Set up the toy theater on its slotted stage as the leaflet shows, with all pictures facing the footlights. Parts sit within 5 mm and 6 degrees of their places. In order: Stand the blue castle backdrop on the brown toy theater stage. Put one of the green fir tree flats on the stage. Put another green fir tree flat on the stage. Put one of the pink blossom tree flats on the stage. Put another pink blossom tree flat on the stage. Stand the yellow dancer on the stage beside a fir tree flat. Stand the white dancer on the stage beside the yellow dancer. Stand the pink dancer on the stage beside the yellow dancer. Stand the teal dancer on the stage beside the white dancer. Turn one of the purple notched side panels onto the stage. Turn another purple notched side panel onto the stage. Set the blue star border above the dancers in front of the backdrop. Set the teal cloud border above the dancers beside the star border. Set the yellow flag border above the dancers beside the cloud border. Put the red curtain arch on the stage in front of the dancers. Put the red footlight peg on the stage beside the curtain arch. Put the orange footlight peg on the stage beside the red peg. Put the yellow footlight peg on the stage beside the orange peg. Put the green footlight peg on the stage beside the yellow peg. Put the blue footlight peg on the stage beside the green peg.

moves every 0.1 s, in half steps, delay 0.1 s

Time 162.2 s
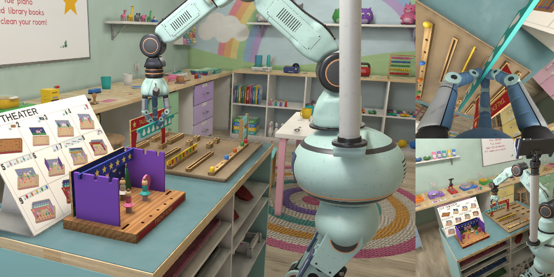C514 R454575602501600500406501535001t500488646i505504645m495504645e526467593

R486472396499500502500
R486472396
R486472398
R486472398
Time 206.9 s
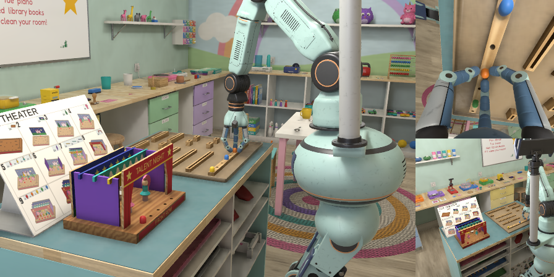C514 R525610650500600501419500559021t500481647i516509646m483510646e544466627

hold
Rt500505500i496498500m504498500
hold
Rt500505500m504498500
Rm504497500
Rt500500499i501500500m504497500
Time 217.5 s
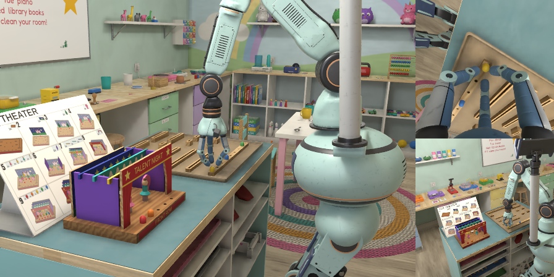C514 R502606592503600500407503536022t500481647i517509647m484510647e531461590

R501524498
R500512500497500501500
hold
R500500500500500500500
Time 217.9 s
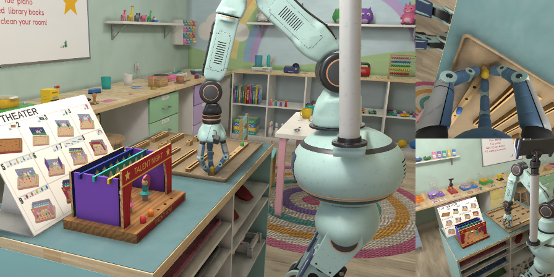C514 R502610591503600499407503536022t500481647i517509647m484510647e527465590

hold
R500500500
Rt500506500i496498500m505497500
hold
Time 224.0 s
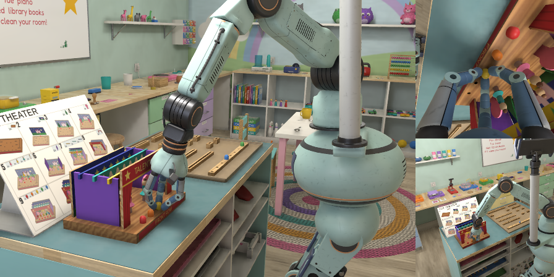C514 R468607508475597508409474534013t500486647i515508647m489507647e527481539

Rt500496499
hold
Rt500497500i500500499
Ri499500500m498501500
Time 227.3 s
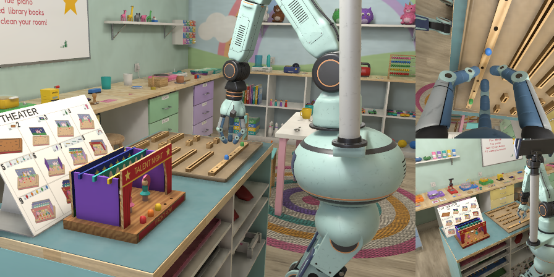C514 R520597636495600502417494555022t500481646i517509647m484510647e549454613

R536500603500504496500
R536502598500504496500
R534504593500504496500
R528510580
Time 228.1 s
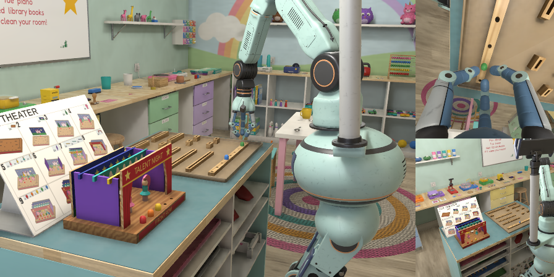C514 R533601673499600500419499559022t500481646i517509647m484510647e555463634

R500510500
hold
hold
R500514500
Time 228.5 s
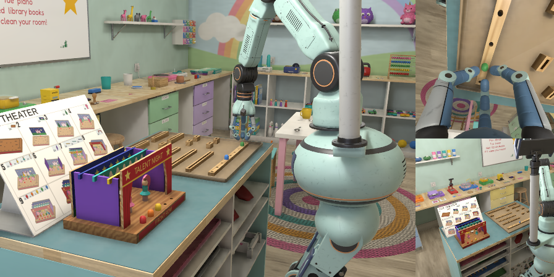C514 R534604674499600501419499559022t500481646i517509647m484510647e554465636

R499528502
R499532502501500498500
R500524500
R500512500
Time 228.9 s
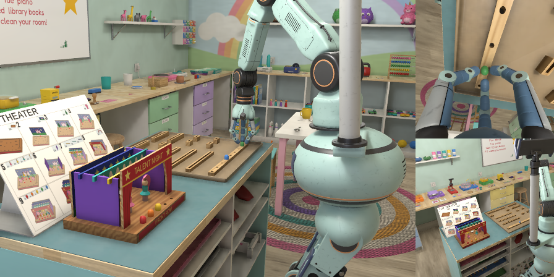C514 R534608674500600501419499559022t500481646i517509647m484510647e552468639

hold
hold
Rt500504501i495498500m505497500
hold
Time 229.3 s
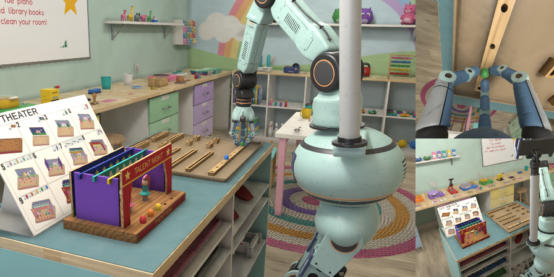C514 R534610674500600501419499559022t500481646i517509647m484510647e552470639

Rt500505500i495497500m505497500
Rt500506499i495497499m505497499
Rt500501499i499499499m505497499
Rt500502499i497498499m502499499
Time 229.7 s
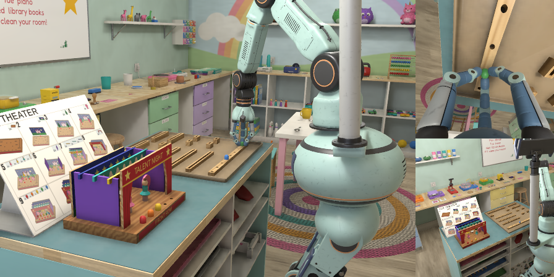C514 R534610674500600501419499559012t500485647i513508648m489507647e552469639

Rt500505498i493496497m505497497
Rt500507497i492495496m506496496
Ri492495496
hold
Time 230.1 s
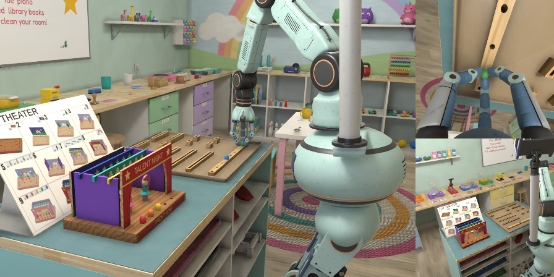C514 R534610674500600501419499559011t500486647i513508647m490506647e552469639

R502498501
R503486499501498503500
R500470496
R493460475
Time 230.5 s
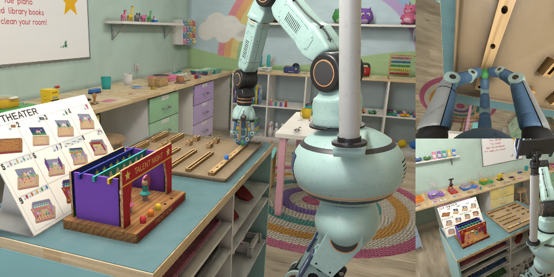C514 R534608674499600502419498558011t500486647i513508647m490506647e552468639

R483460449
R472472424501500503500
R466486407
R464492397500500504500
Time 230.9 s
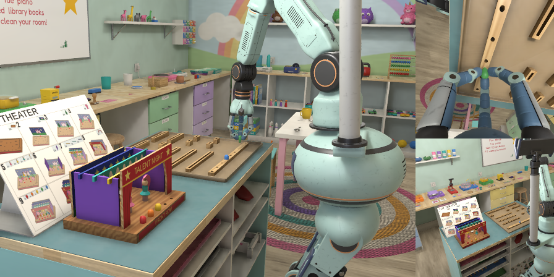C514 R529601661498600502419497558011t500486647i513508647m490506647e553461630

R463494394500500504500i492494496m507496497
R463496394500500504500
R463496394500500504500
R463494394500500504500m507496496
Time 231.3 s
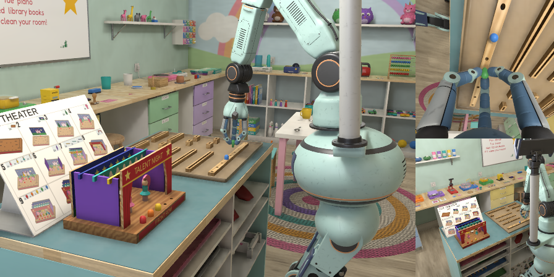C514 R521600638495600504419494558011t500486647i513507647m490506647e548456617

R463494394499500506500
R463494394501500507500
R462494396502500505500
R461494400499500506500
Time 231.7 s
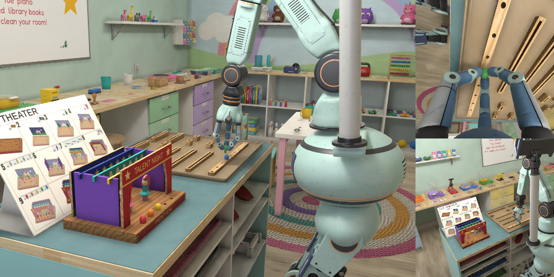C514 R513598615491599505419489558011t500486647i513507647m490506647e544454603

R464496402499500506500
R466498398502500505500
R466500393502500505500
R465500395501500507500
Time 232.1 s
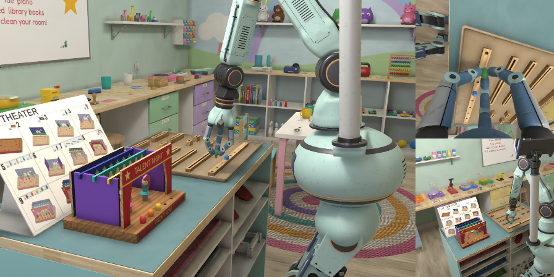C514 R505597593487599506419486557011t500486647i513507647m490506647e542453590

R462496396501500507500
R463494399499500506500
R462496398499500506500
R462496396499500506500
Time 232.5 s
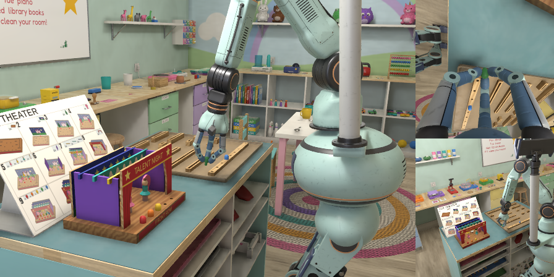C514 R497596570482598507420481557011t500486647i513507647m490506647e540454576

R462494396501500507500
R462494396501500507500
R460494395
R460494395500500504500
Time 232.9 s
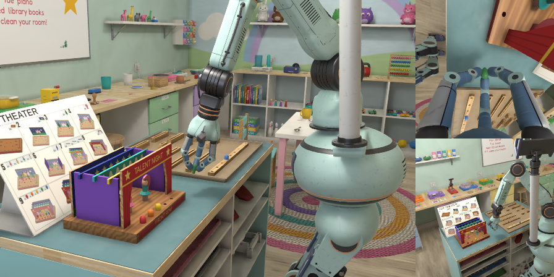C514 R488595546478597509421477557011t500486647i513507647m490506647e538457563

R460494397500500504500
R460502402500500504500
R460512413500500504500
R463524436
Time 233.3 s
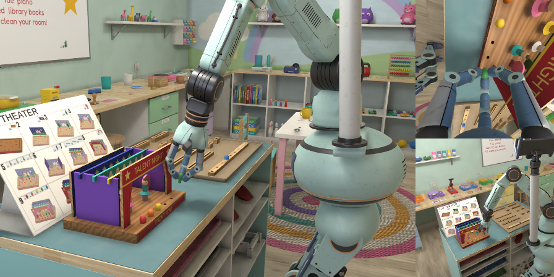C514 R480595524475596510422474557011t500486647i513507647m490506647e536463551

R467536461
R474538484
R482532496
R490520502
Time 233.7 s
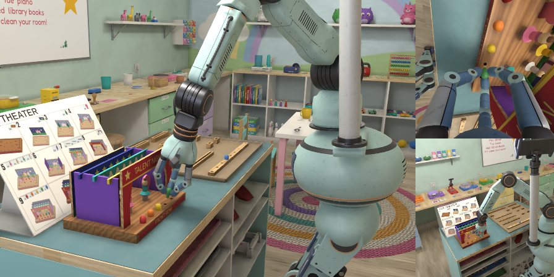C514 R473602517475596510422474557011t500486647i513507647m490506647e531472544

R497508503499500502500
hold
hold
R501502498
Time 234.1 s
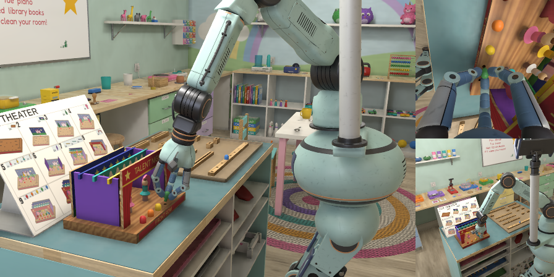C514 R472603517474596509422473557011t500486647i513507647m490506647e529474543

R501506498m506496497
R500508500
R500506500
R498506499
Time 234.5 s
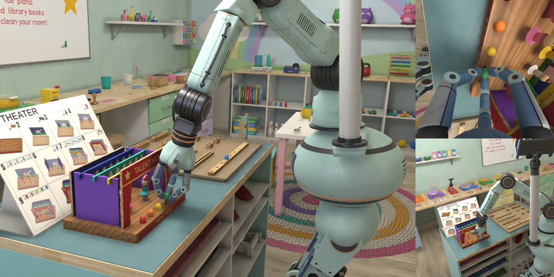C514 R472605517474596509422473557011t500486647i513507647m490506647e529474543

R498508499
R497506501
R497506501
R495506502
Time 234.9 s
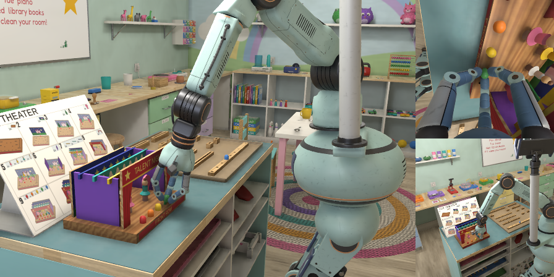C514 R472606517474596509422473557011t500485647i513507647m490506647e528476543

R495506502
R495504502
R497502501i493496496m505497497
Rt500505498i494496497m504497498
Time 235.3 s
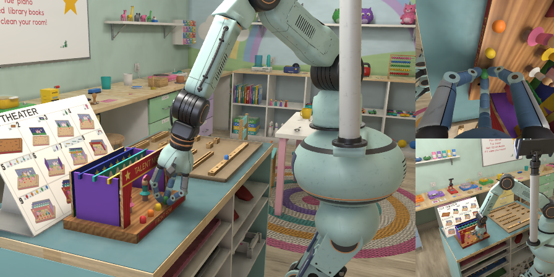C514 R471607517474596509422474557011t500485647i513506647m490506647e528477543

hold
Rt500504498i495498497m503498498
Rt500501499i498500499m502499499
Rt500499500i501501500m500501500
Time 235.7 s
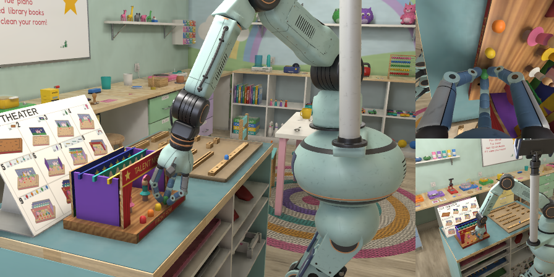C514 R471607517474596509422473557012t500485647i512506647m488506647e528477543

Rt500497500i503502500m498502500
Rt500495500i505502500m496502500
hold
hold
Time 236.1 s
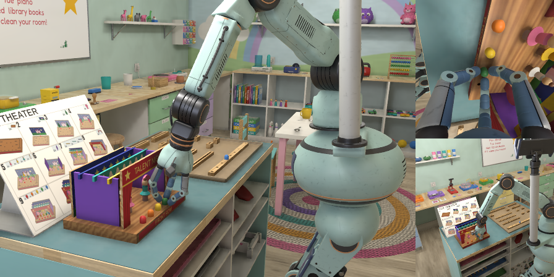C514 R471607517474596509422473557019t500481647i516508647m486508647e528477543

hold
R501498498t500501500i500501500m498501499
R508486497m499501499
R514470497i499500500
R525452507t500501500i499500500
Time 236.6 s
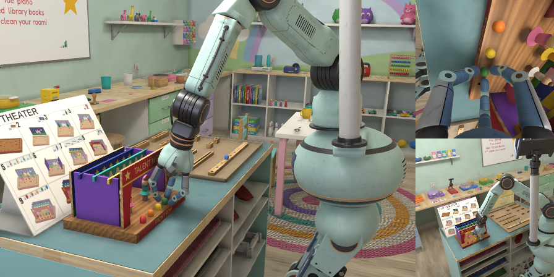C514 R472606517474596509422473557023t500480647i517509647m484509647e528476543

R534444521499500497500
R540452553498500495500
R545466583499500493500
R543484597499500493500
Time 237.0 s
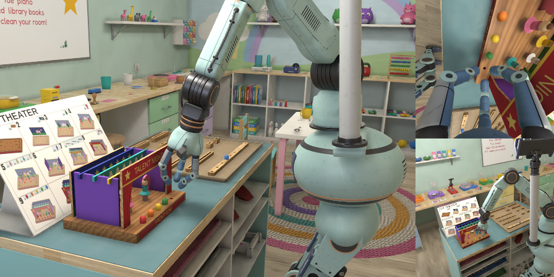C514 R479595522475597508422475557022t500481647i517509647m484509647e535465549

R538496602497500492500
R537502606498502490500
R537504606498502490500
R537506606498500490500
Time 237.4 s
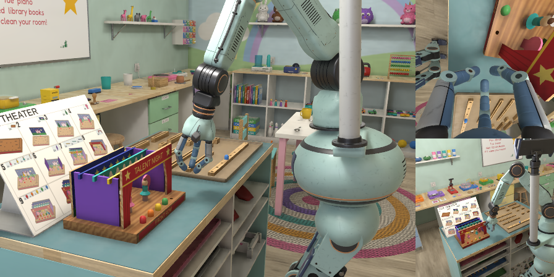C514 R488593545481598506421481557022t500481647i517509647m484509647e538457562

R535506605498500490500
R534504607498500490500
R535504605498500490500
R535504605498502488500
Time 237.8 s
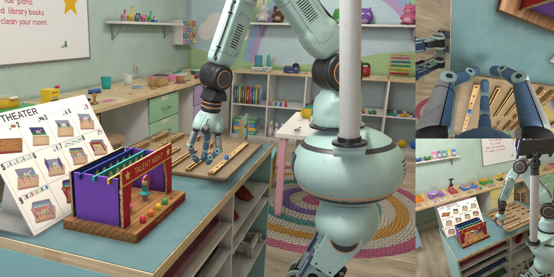C514 R496595568487599504419487558022t500481647i517509647m484509647e539454575

R533504604498500488500
R534504607498500490500
R534504607499500493500
R535504605500500491500
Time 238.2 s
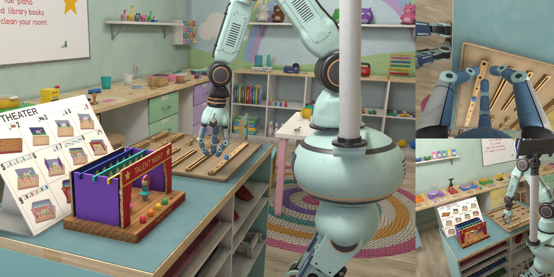C514 R503596591495600501419495559022t500481647i517509647m484509647e541453589

R536506603500500491500
R533508599499500493500
R531508590501498494500
R524516576500498496500
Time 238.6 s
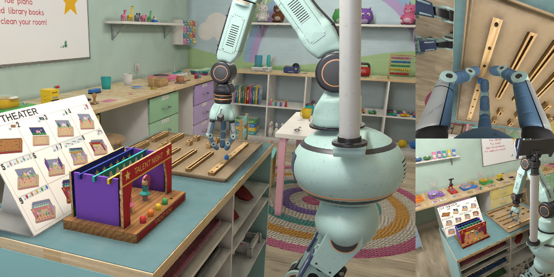C514 R511597614500600499420500559022t500481647i517509647m483509647e542454602

R519524556
R510528533501500498500
R503526512
R501518503
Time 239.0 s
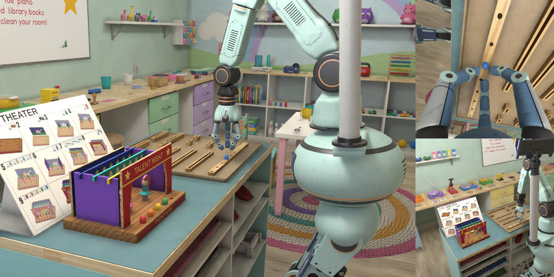C514 R515602627502600499419503559022t500481647i517509647m483509647e541458611

hold
hold
hold
R501514498501500498500
